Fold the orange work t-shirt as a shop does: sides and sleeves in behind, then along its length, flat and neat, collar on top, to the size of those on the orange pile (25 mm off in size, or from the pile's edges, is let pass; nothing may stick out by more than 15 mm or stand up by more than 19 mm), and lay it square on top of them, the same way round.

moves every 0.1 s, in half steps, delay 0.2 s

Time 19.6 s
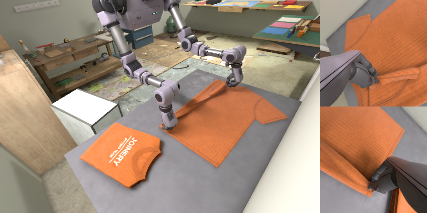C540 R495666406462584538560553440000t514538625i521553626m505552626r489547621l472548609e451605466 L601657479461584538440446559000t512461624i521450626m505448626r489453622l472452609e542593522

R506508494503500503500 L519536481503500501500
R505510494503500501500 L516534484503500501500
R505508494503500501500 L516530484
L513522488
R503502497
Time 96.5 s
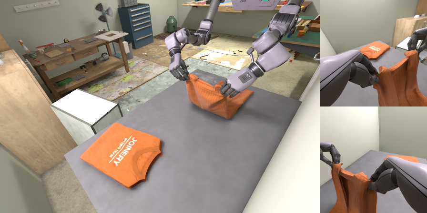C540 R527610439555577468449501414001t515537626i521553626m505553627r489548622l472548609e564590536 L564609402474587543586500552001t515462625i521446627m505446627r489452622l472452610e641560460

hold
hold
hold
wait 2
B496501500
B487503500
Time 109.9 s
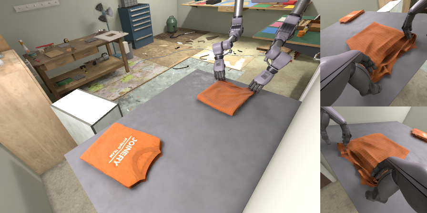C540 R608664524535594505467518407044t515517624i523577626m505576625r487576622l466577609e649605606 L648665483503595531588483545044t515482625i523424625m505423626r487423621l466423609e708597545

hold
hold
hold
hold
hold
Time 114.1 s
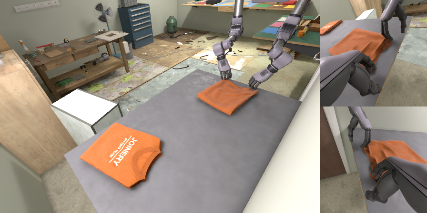C540 R617663528532593517505516401044t515517624i523577626m505576625r487576622l466577609e648605606 L654663492511595530598485512044t515482625i523424625m505423626r487423621l466423609e711599547

R494468500494504494500 L501470497509500508500
R493470498494506494500 L498470494509498508500
R484472490494510495500 L489472485504492505500
R471474482496516499500 L477474474499486504500
R465476475494520502500 L470476470499484504500
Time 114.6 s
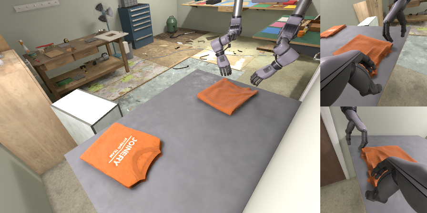C540 R616656528537592510501511401044t515517624i523577626m505576625r487577622l466577609e647606608 L654656491505593535599490513044t515482625i523424625m505423626r487423621l466423609e712599545

R466476473494520502500 L471478469499482504500
R467478475496520501500 L471476469497482505500
R465476475496522501500 L470476470497482505500
R467476475494522502500 L470476470499482504500
R467476475494520502500 L471478469499484504500
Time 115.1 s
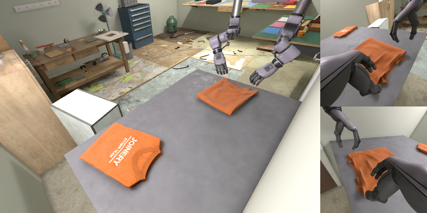C540 R607649521537593500483507402044t515517624i523577626m505576625r487577622l466577609e643605607 L646650483496594534596494529044t515482625i523424625m505423626r487423621l466423609e710597542

R467478475494520502500 L471478469497484505500
R467478475496520501500 L470476470497482505500
R467476475496520501500 L470476472499482504500
R470478478496518501500 L474478470499484504500
R481486485496512501500 L483486480499490503500
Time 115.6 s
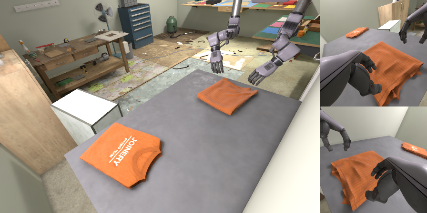C540 R598643513535593489465502406044t515517624i523577626m505576625r487577622l466577609e640604604 L638644475487594532590498543044t515482625i523424625m505423626r487423621l466423609e706594538

hold
hold
hold
B501500500
B507499499
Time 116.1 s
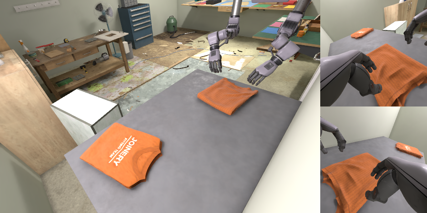C540 R595641511534593485458500409044t515517624i523577626m505576625r487577622l466577609e639604602 L635641471483594531587500549044t515482625i523424625m505423626r487423621l466423609e704592537

B519496497
B533493496
B546491494
B554490493
R497500499 B560488492
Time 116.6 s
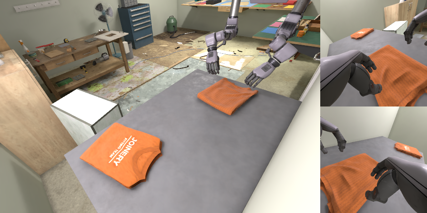C540 R587641505534593484457500409044t515517624i523577626m505576625r487577622l466577609e634604597 L627641465484594531588500548044t515482625i523424625m505423626r487423621l466423609e699592531

B562488492
B561488492
B555489492
L503502503500500500500 B547490493
B537493495
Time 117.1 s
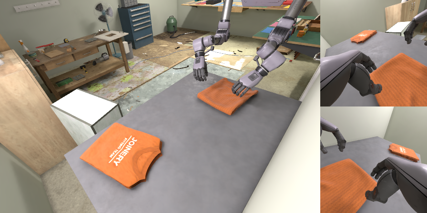C540 R559640483533593483455500411044t515517624i523577626m505576625r487577622l466577609e608604572 L598641441485594531589500545044t515482625i523424625m505423626r487423621l466423609e670592504

B524496497
L507502502 B511498499
hold
hold
hold
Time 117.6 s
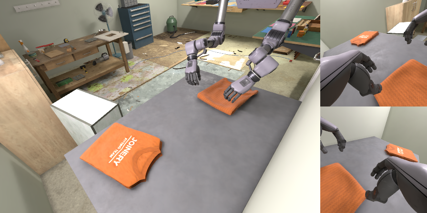C540 R549640476533593483454500411044t515517624i523577626m505576625r487577622l466577609e599604565 L588641434485594531590500544044t515482625i523424625m505423626r487423621l466423609e661592496

hold
hold
hold
R506508498503500501500t500498500i500501500m500502500r500501500l500502500 L502508499499500496500t500501500i500499500m500499500r500499500l500499500
R509518495506500500500t500495500i500505500m500505500r500505500l499505500 L502518499498498494500t500505500i500495500m500496500r500495500l499496500
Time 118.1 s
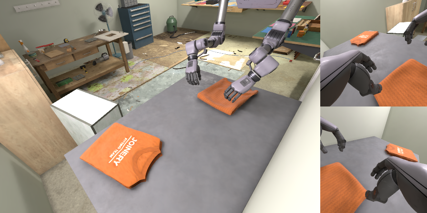C540 R550641476533593483454500411044t515517624i523577626m505576625r487577622l466577609e599604565 L588641435485594531590500544044t515482625i523424625m505423626r487423621l466423609e661592496

R514528491509500501500t500493500i501507500m500507500r499507500l499507500 L504526499497496490500t500507500i501493500m500493500r499493500l499494500
R514530491509500501500 L504530499496496489500t500506500
R516532491511500501500 L504532499496496489500
R516534491511500503500 L504536501496496489500l500499500
R517534488511500503500 L504536501496496489500
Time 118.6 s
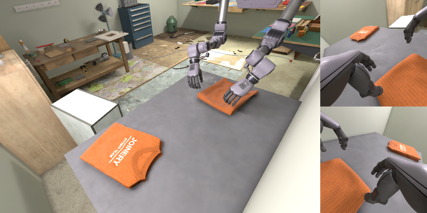C540 R553648475532594490454507412057t515511624i524583626m505583625r486584622l464584609e602602561 L590648434492595529588493547058t515489625i524417625m505416626r486417621l464417609e659591497

R516532491511498503500 L504534499496498489500
R514528491509498501500 L504528499494498489500
R511522494507500502500 L502520499495498491500
R506512498 L503512501
R504504499
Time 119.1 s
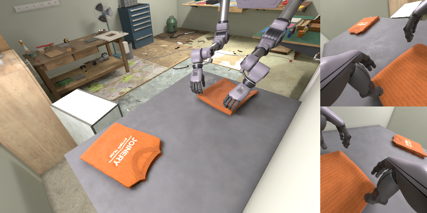C540 R557656473530595499454514412058t515510624i524583626m505583625r486584622l464584609e605601556 L591656434501597525586486549058t515490624i524417625m505416626r486416621l464416609e657589497

hold
R500500500
hold
hold
R497508497 L497510499
R496518493499500503500 L495518497499500503500
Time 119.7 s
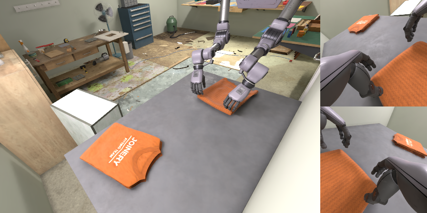C540 R557656473530595499454514412058t515510624i524583626m505583625r486584622l464584609e605601556 L591656434501597525586486549058t515490624i524417625m505416626r486416621l464416609e657589497

R495520491499500504500 L492520496
R498520492499500504500 L492520496499498503500
R496520493497500505500 L492520496499500503500
R496520493497500505500 L492520496497500503500
R499520496 L497518499499500503500
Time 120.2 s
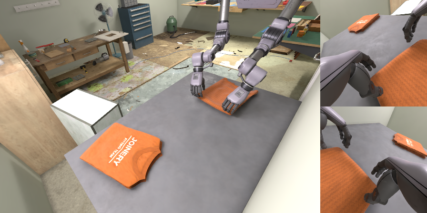C540 R556661471527596498454511412058t515510624i524583626m505583625r486584622l464584609e604600555 L589661433499597524586488550058t515490625i524417625m505416626r486416621l464416609e656587494

R499518498 L500518500
R500518500 L502518499
R501518502 L500518500
R501518502 L503518501
R501518502 L503516501
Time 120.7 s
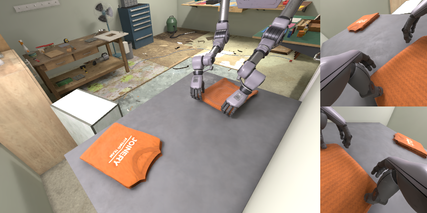C540 R556666470526597498454511412058t515510624i524583626m505583625r486584622l464584609e603600554 L589666433498597524586489550058t515490624i524417625m505416626r486416621l464416609e655585492

R500516500 L500516500
R500516500 L498516501
R500510500 L500512500
hold
hold
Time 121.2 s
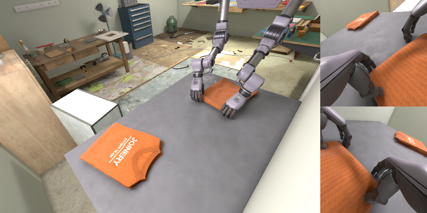C540 R556670470526597498454510412058t515510624i524583626m505583625r486584622l464584609e602599554 L589670433498597524586489550058t515490624i524417625m505417625r486416621l464416609e653582488

Lm500499500
Lr500500501
R503502501
R503502503t499500501r500499500
hold
R503502501 Lt500499500r500499500
Lr500498500
Lt500498500
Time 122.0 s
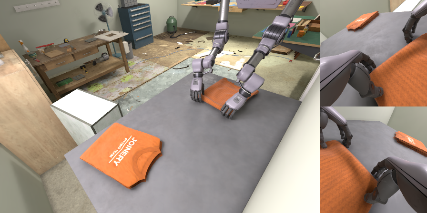C540 R556670471526597498454510412058t515510625i524583626m505583625r486583621l464584609e602599554 L589670432498597523586490550059t515491625i524417625m505416625r486417622l464416609e653582488

Ri500498500m500498500r500498500l500499500 Li500502500m500502500r500501500l500502500
R503502503t500503499i500495500m500495500r500495500l501495500 L506504505t500495500i500505500m500505500r500505500l501505500
R504502505 L506504506l501505500
R504502507t500503500i500495500m500495500r500495500l501496500 L508502506t500495500i500505500m500505500r500505500l501505500
R504500505t500504500i500495500m500495500r500495500l501496500 L506502506t500495500i500505500m500505500r500505500l501505500
R504500505t500504500i500495500m500495500r500495500l501496500 L506502505i500505500m500505500r500505500l501505500
Rt500504500i499495500m500495500r500495500l501496500 L506502505t500496500i500505500m500505500r500505500l501505500
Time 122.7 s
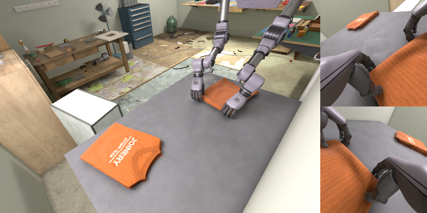C540 R557670472526597498454511412049t515514624i523578626m505577625r486578621l465578609e603600555 L590670433498597524586489550049t515486625i523422625m505422625r486422622l466423609e654584490

R502502506t500504500i499494500m500495500r500495500l501496500 L506502505t500496500i500505500m500505500r500505500l501505500
R504502505t500504500i499494500m500495500r500495500l501496500 L506502505t500495500i500505500m500505500r500505500l501505500
R504502505t500505500i499494500m500495500r500495500l501496500 L506502505t499495500i500505500m500505500r500505500l501505500
R504500505t500505500i499494500m500495500r500495500l501495500 L506502505t500495500i499505500m500505500r500505500l501505500
R504500505t500505500i499494500m500495500r500495500l501495500 L506502505t500495500i499505500m500505500r500505500l501505500
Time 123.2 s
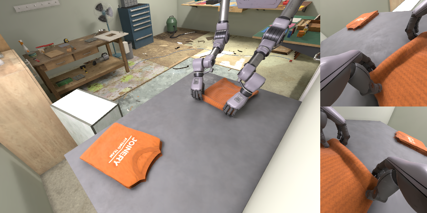C540 R557670473526597498454511412035t515519624i522569626m505569625r487570621l467572609e604600556 L591670434498597524586489550036t515481625i523430625m505430625r487430622l467431609e656586492

R504500505t500505500i499493500m500495500r500495500l501495500 L506502505t500494500i499506500m500505500r500505500l501505500
R504500505t500505500i499493500m500495500r500495500l501495500 L506502505t500494500i499506500m500505500r500505500l501505500
R502502506t500506500i499492499m500495500r500495500l501495500 L506502505t500493500i499507500m500506500r500505500l501505500
R502502508t500506500i499492499m500495500r500495500l501495500 L506502505t500493499i499507499m500506499r500505500l501505500
R502502508t500507500i499492499m500494500r500495500l501494500 L506504505t500492499i499508499m500506499r500505500l501505500
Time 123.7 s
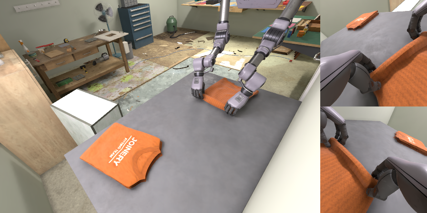C540 R558670474526597498454511412022t515525625i522561626m505562626r488562621l468564609e605601557 L592670435498597524586489550024t515476625i522437626m505437626r488438622l469439609e657588493

R504502507t500507499i499493499m500494499r500495500l501494500 L508504504t500494499i499508499m500506499r500505500l501505500
R504502507t499508499i499492499m500494499r500495500l501494500 L508504504t500497499i499507499m500505500r500505500l501505500
R504502507t499508499i499492498m500494499r500495500l501494500 L508504504i499508499m500505500r500506500l501505500
Rt499503499i499492498m500494500r500495500l501494500 L508504504i500503499m500506499r501506500l501505500
R504502505i500496499m500494500r501494500l501494500 L508504504m500507499r501506499l501505500
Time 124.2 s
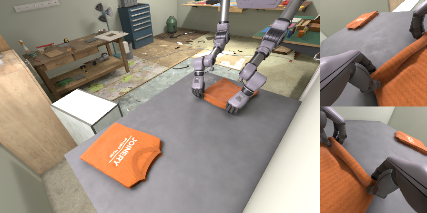C540 R559670475526597498454510412010t516530625i521555627m505555626r489555622l470555610e606602558 L593670435498597524586489550016t516474625i521443626m505443626r489445622l471446609e658589495

R501502504m500493499r501494499 Lm500507499r500506499
Rt500512498i499493498m500497498 Lm500507499
Rt501523493i499488495m500495496 Lt500490498i500505498m500503498
Rt502533488i499483493m500493495 Lt501479495i499511496m500505496
Rt503534486i498482492m500491495 Lt502469490i499516494m500508495
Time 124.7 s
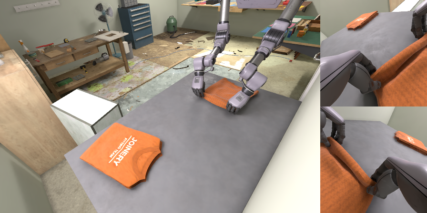C540 R559670475526597498454510412007t516530625i521552626m505552626r489549622l472549610e607602559 L594670436498597524586489550014t516475625i521444626m505448627r489452622l472452609e659590496

R501502502 Lt502469488i499517493m500509495
Rt503532487 Lm500510495
Lt502470489i499517493
Ri498481492 Lm500511495
Rt503532487m500490495 Li498518493
Lt503470488i498519492m500512494
Lt503469488m500513494
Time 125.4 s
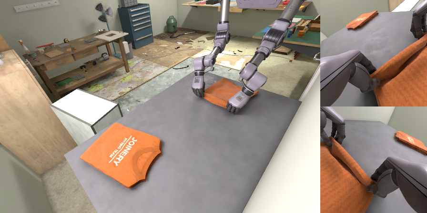C540 R559670476526597498454510412005t516532625i521552626m505552626r489549622l472548610e607602559 L594670436498597524586489550008t516469624i521445626m505447626r489451622l472452609e659590496

Li498519492
R498500501t503533486 L502502499
R497494499 L499494498i498520492
R494486495498498501500 L495486497499500503500
R492478494 L494480495499498503500t503468488m500513494
R487474493498498501500 L494478494499498503500
R487472493496498501500 L494474494t503467487i498520492
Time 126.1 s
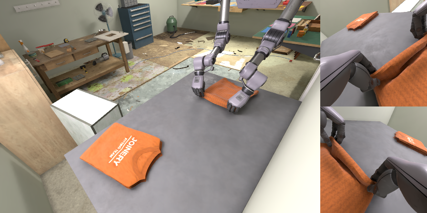C540 R559668475526596497454510412005t516531625i521551626m505552626r489549622l472548610e606602559 L593668436497597524586490550007t516469625i521447626m505449627r489451622l472452609e659591497

R489472493496498499500 L494472494499498503500
R490472495 L494472494499498503500
R487470493496498499500 L494470494499498503500t503466486
R487468492 L491466492499498504500
R487466492496498501500 L492466494
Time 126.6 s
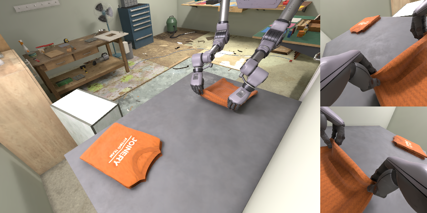C540 R556661473526596495455508411005t516531625i521551626m505552626r489549622l472548610e604602558 L591661434495597523585492552006t516470625i521448626m505449627r489451622l472452609e659591498

R489464491496498499500 L494466494499500503500
R489464491496498499500 L494464494499498504500
R487464492496498499500 L494464495499498504500
R489462491496498499500 L496462495499498503500
R489460491496498499500 L494460494499498503500
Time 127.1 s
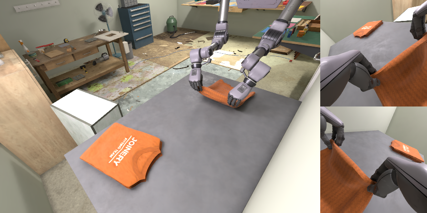C540 R553652471527596492457504410005t516531625i521551626m505552626r489549622l472548610e603601557 L589652433491597522585496553006t515470625i521448626m505449627r489451622l472452609e659592499

R488458489496498501500 L493460492499498504500
R490460488496498501500 L495460491499498504500
R493462490496498501500 L498464492499498504500
R494478495 L499478496
hold
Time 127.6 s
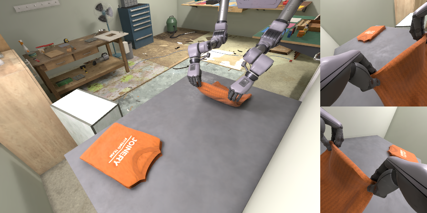C540 R550641468526596488459500409005t516532625i521551626m505552626r489549622l472548610e600600555 L588641431487597520584500555006t515470625i521448626m505449627r489451622l472452609e658592500

hold
hold
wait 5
R499496498 L499496498
R496482495498498501500 L498482494498498501500
R493466490496498501500 L498466492499498503500
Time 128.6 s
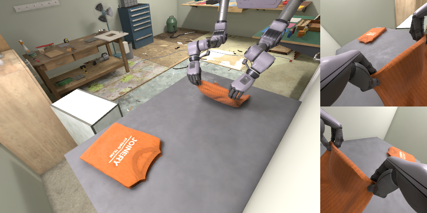C540 R550639467526596488459500409005t516532625i521551626m505552626r489549622l472548610e600600555 L587639431487597520584500555006t515469625i521448626m505449627r489451622l472452609e658592500

R489456487496498501500 L497458490499498504500
R491456486496498501500 L497456490497498505500i498520491
R491456486496498501500 L499456490497498505500
R491458486496498501500 L500458492499498504500
R491456486497498503500 L498458488499496504500
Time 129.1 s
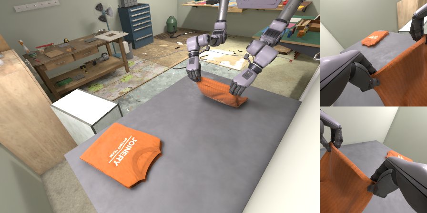C540 R548630464526596486460497408005t516532625i521551626m505552626r489549622l472548610e598598553 L587630428483597518582504556006t515469625i521448626m505449628r489451622l472452609e658591500

R493458485497498503500 L498456488
R495458485496498501500 L499458490499498503500
R495458485494498502500 L501458489497498505500
R495460485494498502500t503533487 L501460489499498504500
R496460487496498501500 L503460489499498504500
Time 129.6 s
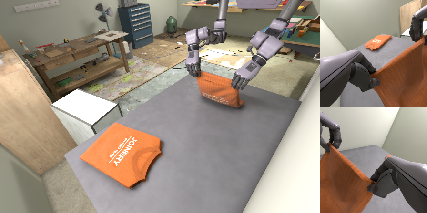C540 R546619460524596483462493408005t516532625i521551626m505552626r489549622l472548610e596595549 L586619426479596517581507559006t515469625i521448626m505449628r489451622l472452609e657590499

R495460485496498501500i498481492 L500460487499496504500
R497460484496498501500m500489495 L501460489
R497462484496498501500 L503462489499498503500
R497464484t503533486 L503464489497498503500
R498464486498498501500 L503466489497498503500
